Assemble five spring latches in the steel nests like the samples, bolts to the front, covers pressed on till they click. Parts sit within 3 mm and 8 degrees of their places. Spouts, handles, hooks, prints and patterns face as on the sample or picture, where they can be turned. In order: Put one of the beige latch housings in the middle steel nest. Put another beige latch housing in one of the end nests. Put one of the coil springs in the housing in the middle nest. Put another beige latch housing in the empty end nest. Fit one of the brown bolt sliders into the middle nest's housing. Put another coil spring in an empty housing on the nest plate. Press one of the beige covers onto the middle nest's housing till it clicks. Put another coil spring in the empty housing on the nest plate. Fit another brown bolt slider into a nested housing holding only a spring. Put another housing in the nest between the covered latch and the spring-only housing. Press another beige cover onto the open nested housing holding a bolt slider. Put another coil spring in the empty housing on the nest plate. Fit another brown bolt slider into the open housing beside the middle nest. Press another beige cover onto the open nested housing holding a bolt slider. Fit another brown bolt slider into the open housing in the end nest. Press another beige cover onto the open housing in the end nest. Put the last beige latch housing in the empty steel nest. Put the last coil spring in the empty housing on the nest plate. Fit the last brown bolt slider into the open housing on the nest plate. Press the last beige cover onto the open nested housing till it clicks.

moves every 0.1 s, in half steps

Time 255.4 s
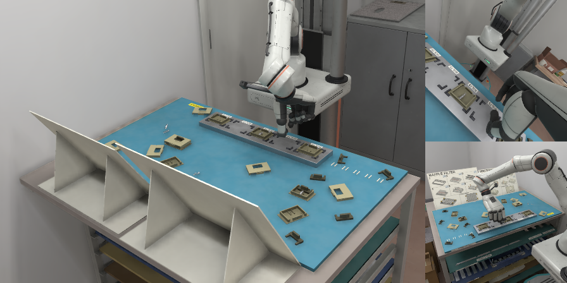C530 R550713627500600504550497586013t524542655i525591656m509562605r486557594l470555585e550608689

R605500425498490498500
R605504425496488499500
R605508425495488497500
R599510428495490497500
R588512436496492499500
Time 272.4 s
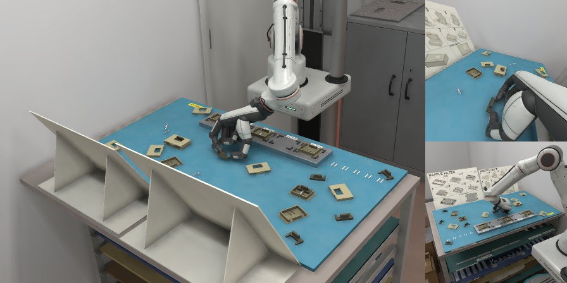C530 R496725615471591470425498567020t524538655i524594657m509563593r486560583l469558575e553603695

R500504502
R501502504
R501502504
R498504502
R500498502m500500501
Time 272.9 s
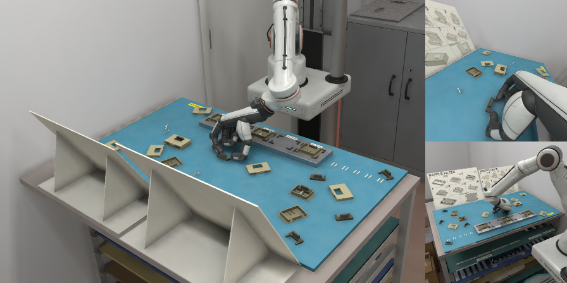C530 R496726615471591469425498567020t524537655i524594656m509563593r486560583l469558575e553603695

Rt501505499m500500499r500500499l501501499
R498498502i501496499r500501498
Rm500500498l500501499
Rt500505498l500500499
hold
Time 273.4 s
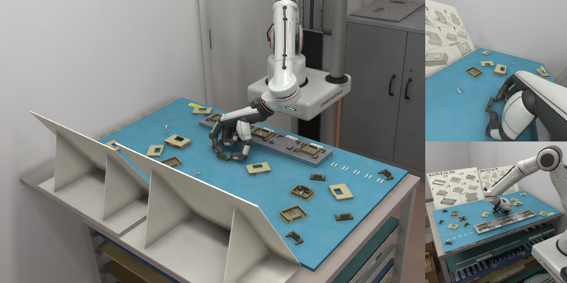C530 R496725615471591470425498567019t524538655i524594657m509563591r486560581l469559574e553603695

Rt500504499
Rt500502500i500498500
R500496502t500499500i500501500
hold
R498496502t500498500i500503500
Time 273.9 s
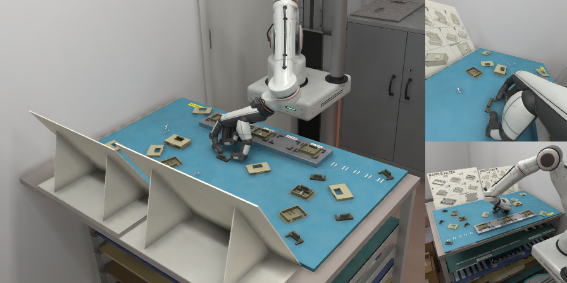C530 R496725615471591470425498567020t524537655i524595657m509563591r486560581l469559574e553603695

R498494502t499494500i499507500m500499506r500497504l501498505
Rt499495500m500500509r500496505l500499505
R500490502m500500509r500498509l500499503
R500484502m500500507l500500502
R500472502502500498500m500499505r500501505l501500502
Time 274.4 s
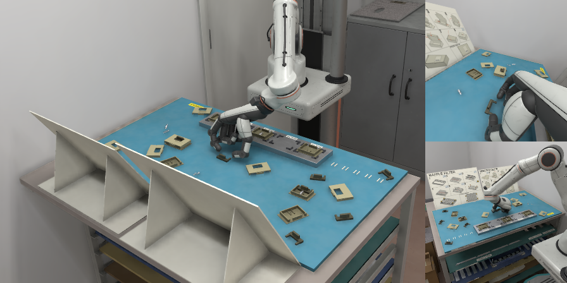C530 R496723615471591470425498567029t523532655i523602657m509562603r486557591l469557579e553603696

R498462502507500493500t501505500i500498500r500500504l501498506
R494464499520500484500t501508500i501493500m500500502
R493476495530500475500i501490500r500500501
R492490491533500470500i500494500
R493496493533498470500i500496500
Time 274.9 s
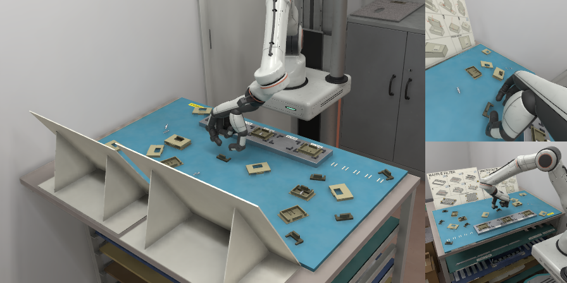C530 R496717614490599491425498566016t524540655i524593657m509562606r486557594l469555584e550605693

R495498497525498478500t500501500
R498498498512500488500t500502500
R498498502505500495500t500500499i501498499
Ri500500499
Rt500501500
R500498502
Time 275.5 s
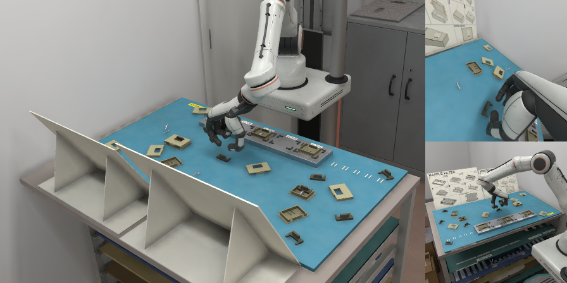C530 R496716614499600501425498566014t524541655i525591656m509562606r486557594l469555584e546610688

hold
R498504498498502500500
R493510493500504500500
R488518492500504502500
R488524492500506500500
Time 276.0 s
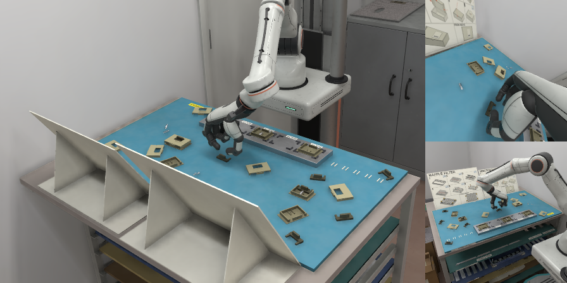C530 R494720612498600501426498568013t524542655i525591656m509562606r486557594l469555584e545612685

R493518495
R496512499t500501500i500499500
R498504502t500507500i501493501
R501504504t500500499i500499500
Rt500502499i500498499m500500498r500500499l501501499
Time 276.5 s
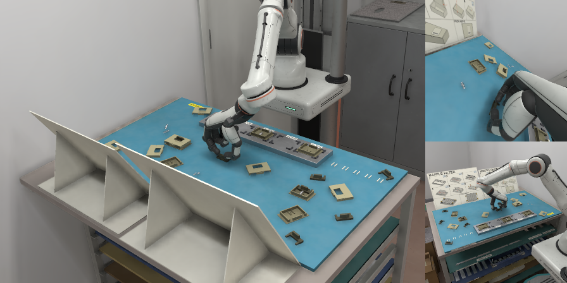C530 R493723612499600501427498569009t524545654i525588656m509562606r486557594l470555584e544615683

Rt500501500i500496500m499500500r499500500l501500500
R498498502t500503501m500500501r500500501
Rt500504500i501495500m500500501l500500501
Rt500501499i500499498r500500499
Rt500503498i500497498m500500497r500500496l500501498
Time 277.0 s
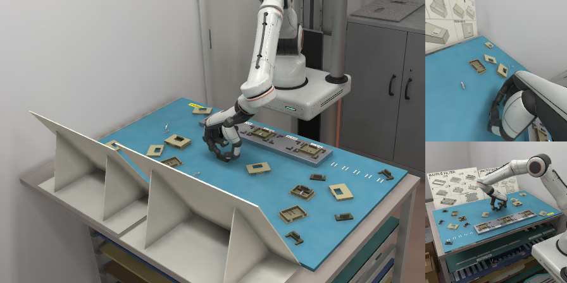C530 R493723612499600501427498569006t524546654i525586656m509562605r486557594l470555585e544615683

Rm500499495l501500496
Ri501496499m500500495r500500496l501501496
Rt501504499m500500496r500500496l501501496
Rt501505498m500500496r500500496l500501497
Rt501506498i501495498m500500496r500501496l500501497
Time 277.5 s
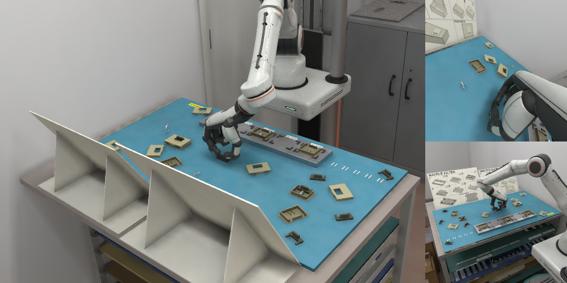C530 R493723612499600501427498569006t525546654i526585656m509561597r486557587l470557578e544615683

Ri501494498m500500496r500501496l500501497
R500494502t501507498m500500496r500501496l500501497
R500486502m500501496r500501497l500501497
R505468507t501507497m500501497r500501497l500501497
R513450516t501507497i501493497m500501497r499502498l500501498
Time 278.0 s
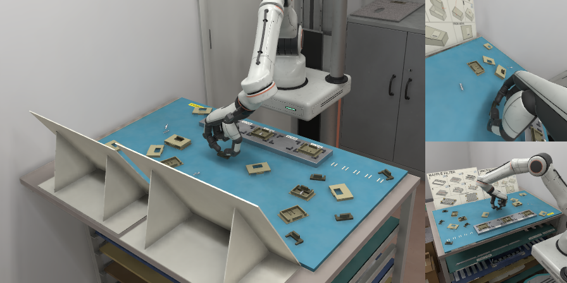C530 R494718613499600501427498569006t525547655i526585657m509562591r486559581l469559573e545613684

R531452537502498498500
R553466562506498497500m500501498r499502499
R573480581507498495500
R583486593507498493500
R586490599509498492500
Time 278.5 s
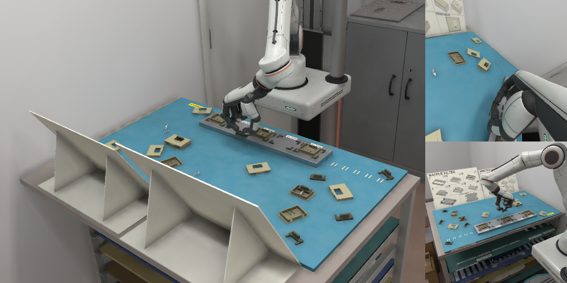C530 R509711629502600504426499567006t525547655i526585657m509564589r485561580l469559573e552600699

R586492601511498492500
R578492590509498492500
R566492578509498494500
R544494553507500495500
R523498528
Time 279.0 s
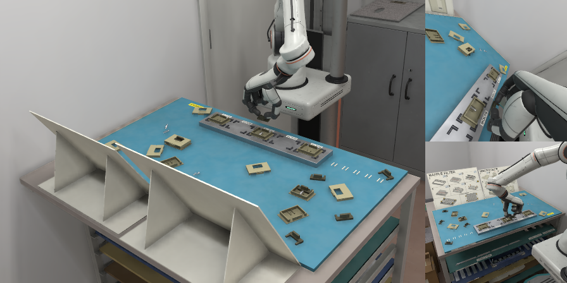C530 R529709651507599510425499566006t525547655i526585657m509564589r485561580l469559573e558592715

R508500511
R503500504
hold
R498500502502500500500
hold
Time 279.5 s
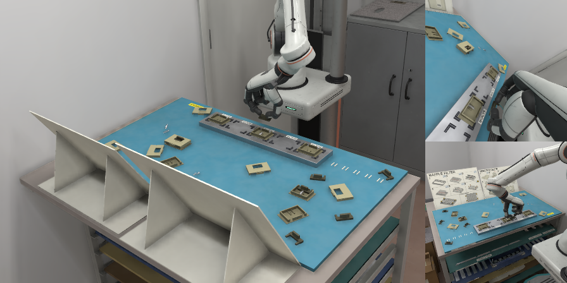C530 R530710652507599512425498566006t525547655i526585657m509564589r485561580l469559573e558592715

hold
R500500498496500503500
R501502492493502505500
R501508482486502513500
R501514471479502520500
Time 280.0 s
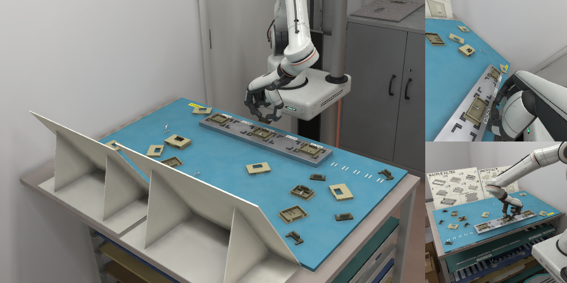C530 R529711648500600504426497567006t525547655i526585657m509564589r485561580l469559573e559592715

R502514473479504520500
R501508484486502513500
R501502494493500505500
hold
hold
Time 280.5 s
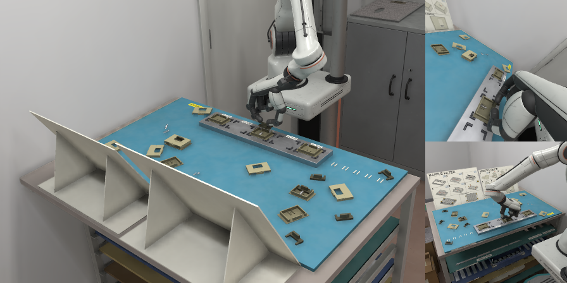C530 R529713644492600495427497568006t525547655i526585657m509564589r485561580l469559573e560593714

hold
R496500499509500492500
R493500493519500482500
R490502492525500478500
R490504492525500478500
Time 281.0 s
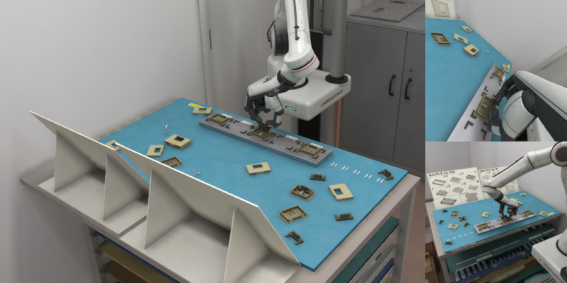C530 R529713643502600507426497568006t525547655i526585657m509564589r485561580l469559573e558595708

R491504493525498478500
R490504492525498478500
R490504492525498478500
R491506493523500480500
R493506497516500487500
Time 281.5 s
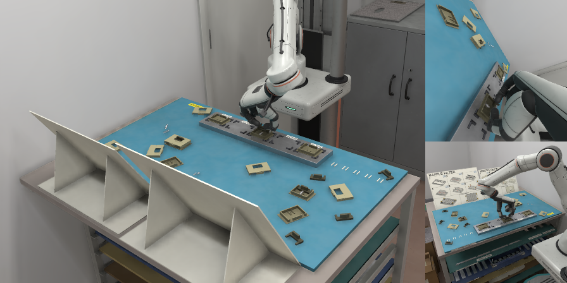C530 R527714642524592532425497566006t525547655i526585657m509564589r485561580l469559573e553604694

R498506500
R500504502
R498502502
hold
R498500500498500500500
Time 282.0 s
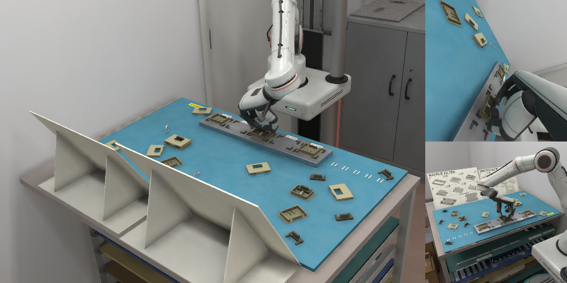C530 R527716642525591533425496566006t525547655i526585657m509564589r485561580l469559573e552605692

R503498504489500508500
R505498507480500516500
R508498511473500523500
R506498513470500525500
R508498513470500525500
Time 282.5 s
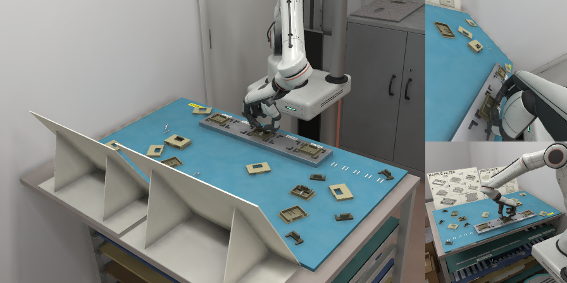C530 R528716642507599512425497567006t525547655i526585657m509564589r485561580l469559573e556598702

R508500511472500525500
R508502509475500522500
R506502509479500518500
R503502506488500510500
hold
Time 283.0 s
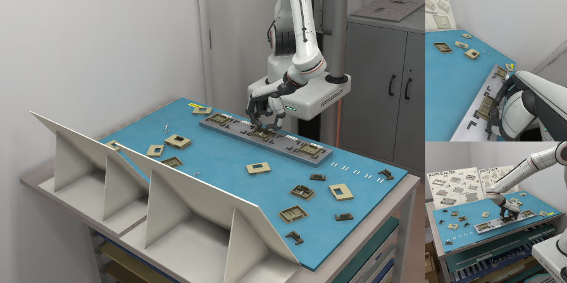C530 R528717643491599494426497567006t525547655i526585657m509564589r485561580l469559573e560594712

hold
Ri501494498r500501499
R498498502t500503499i500498499r500500499
Rt500499500i500501500r500499500
R498496502r500499500
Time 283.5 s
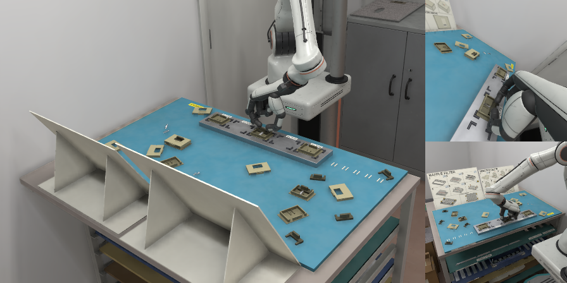C530 R528717643491599495426497567006t525547655i526585657m509564589r486560580l469559573e560594712

Rt500498500i500502500
R498494502t500495500i499506500m500499505r500499502l501498503
R498488502t500496500m500499508r500498506l501497504
R494482503t500502500i500499500m500499508r500499504l501496505
R481480509500498500500m500500509r500499508l501499507
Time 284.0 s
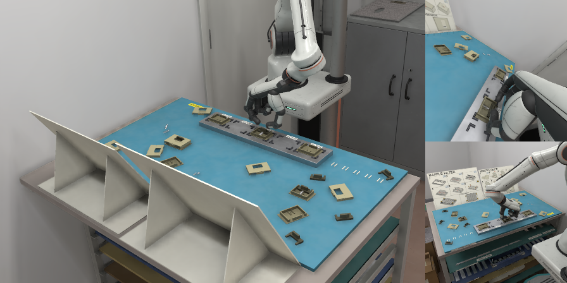C530 R528715643491599494426497567012t525543655i525590657m509562597r486558585l469556577e560593713

R461484519500492500500m500500508l501500505
R426492531502486498500m500499505r500499506l500501504
R398500542502482498500m500500503r500500503l500500503
R379502549502478498500r500500502
R373502552502476500500
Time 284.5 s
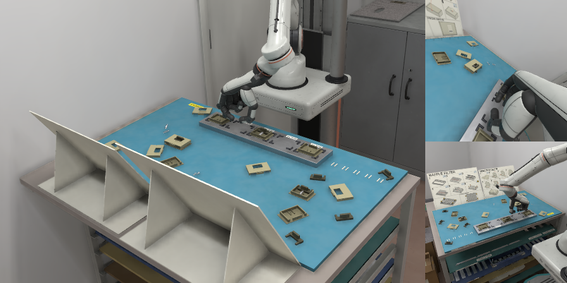C530 R503713653496600495416499554007t525546655i525587657m509562605r486557593l469556584e555590724

R371502553504476499500r500500501l501500501
R373504552504478499500
R373504552504478501500
R373504552503476504500
R373508550503476504500
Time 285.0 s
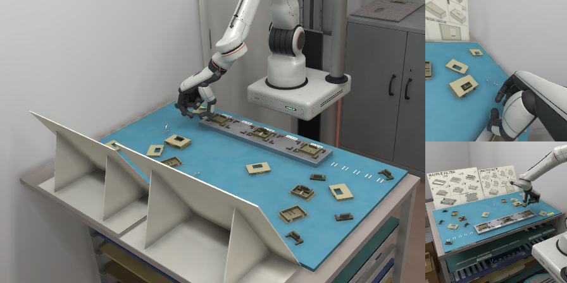C530 R472715665500600497406501535007t525546655i525587657m509562605r486557594l470556585e550589731

R377514550505478503500
R388518546505480503500
R409520538503484504500
R442516526501490504500
R472508513501496504500
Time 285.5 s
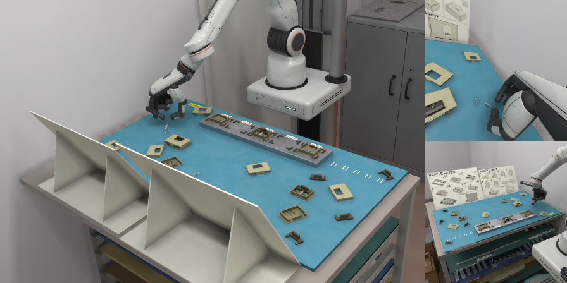C530 R446720677502600500402502518007t525546655i525587657m509562605r486557594l470556585e540591729

R490502504
hold
hold
hold
hold
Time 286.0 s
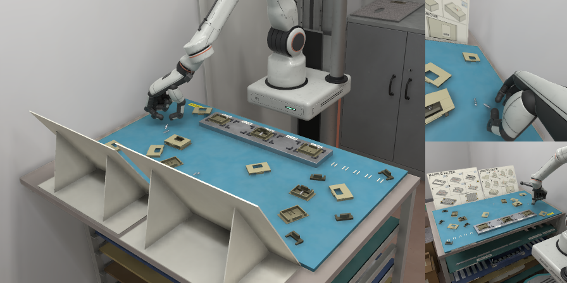C530 R445720677500600500402500518007t525546655i525587657m509562605r486557594l470556585e539591728

hold
hold
R502500500
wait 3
R500500498
R499502492
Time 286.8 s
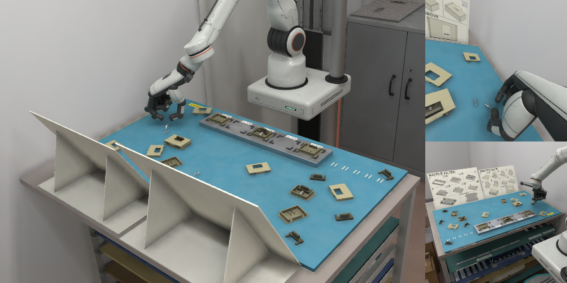C530 R445721676500600500402500518007t525546655i525587657m509562605r486557594l470556585e539591728

R500512486
R499520484
R498518488
R499512494t500503500i500497500
R500508500t499505500i500495500
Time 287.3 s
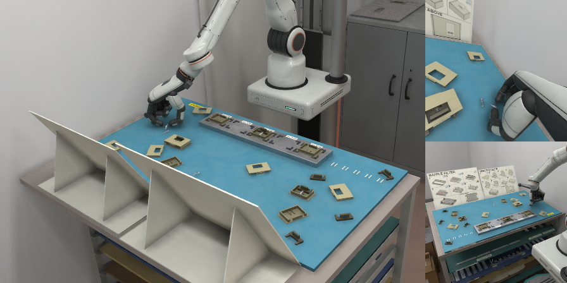C530 R444724673500600500402500518007t525546655i525587657m509562605r486557594l470556585e536593724

R500504502i500495500
R500502502t500503500i501495500
R502502502t501503500i501495500
R502502502t500503500i500494500
R502502502t500504500i500495500
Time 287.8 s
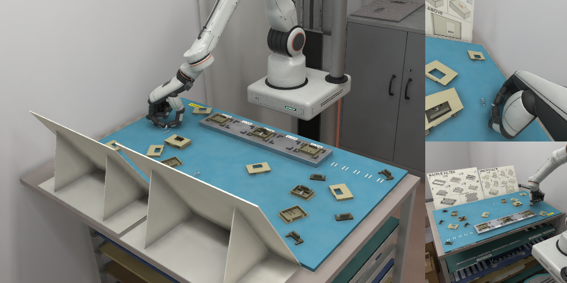C530 R444726673500600500402500518000t525553655i526578657m509562605r486557594l470556585e535593724

Rt500504500i501496500
Rt500500499i500499499
Rt500501498i500497498m500500498r500500498l500500498
Rt500503498m500499495r500500496l501500496
Rr500500496
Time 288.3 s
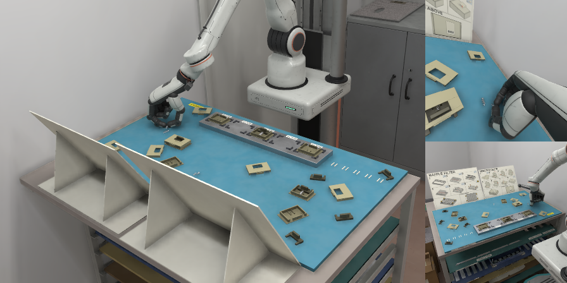C530 R444726673500600500402500518000t524554654i526576656m509562603r486557592l470556583e535593724

R500494502m500500495r500500496l501501496
R502486502m500500495r500500496l501501496
R506466501i501497499m500500496r500501496
R514448502500504500500t501503499m500500496r500501496l500501497
R539446501500514500500
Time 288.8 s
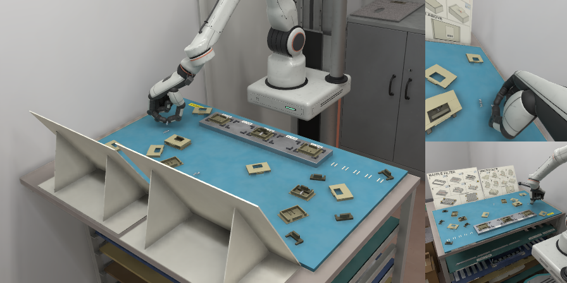C530 R445721673500600500402500519000t524555654i527576657m509561596r486558586l470557577e539591727

R569456502500522500500m500501497r499501497l500501497
R598472501500530498500
R616488502500536498500i500497498m500501498r499502498l500501499
R624500503502540498500
R622504503501540496500
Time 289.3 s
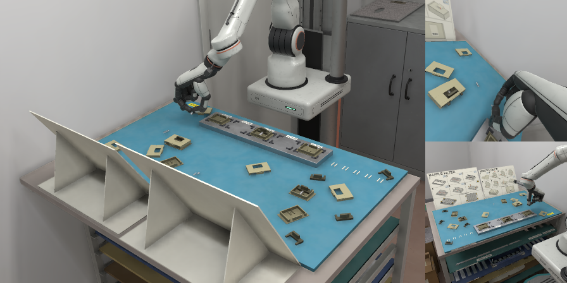C530 R472713673498600499412499547000t525555655i526576656m510563592r485560582l469559574e551588732

R606510504501534496500
R588514503501528496500
R557514502501518496500
R529510501501510494500
R511506502
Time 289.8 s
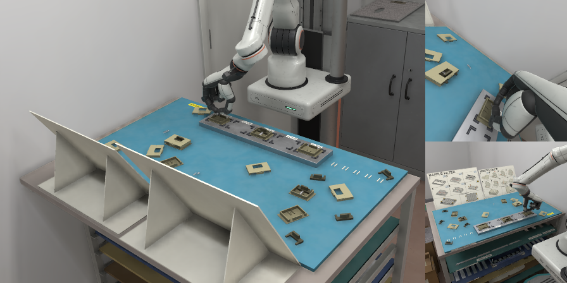C530 R491715673499600500425499566000t525554655i526576656m510563592r485560582l469559574e553588731

hold
hold
hold
R499502496
R500506490
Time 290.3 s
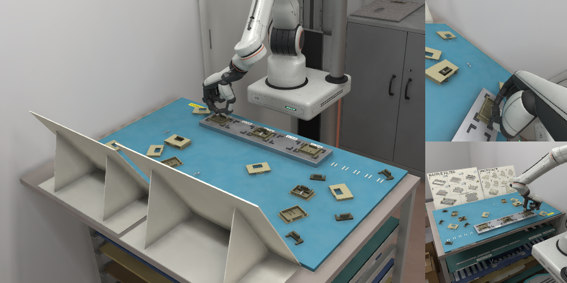C530 R492716673500600500425500566000t525554655i526576656m510563592r485560582l469559574e553589730

R500512488
R498514490
R499510496498502500500
R500504500
R500502500
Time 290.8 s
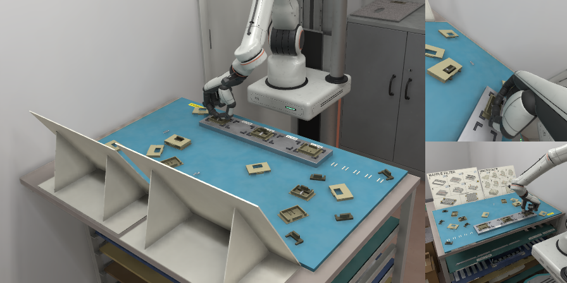C530 R492719671500600500425500566000t525554655i526576656m510563592r485560582l469559574e551589727

R498500500
R496500499
R495500497
hold
R498498498t500502499i500498499
